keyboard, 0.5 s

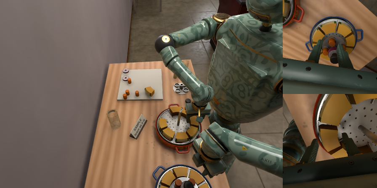R 224 778 496, 0 100 0, -100 0 -3, 58. L 172 640 213, 0 100 0, 32 0 -95, 36. Base. Camera 867, -5 75 67, 100 7 0

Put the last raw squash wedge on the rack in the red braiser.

R> a45 r28 w52 q7 z4
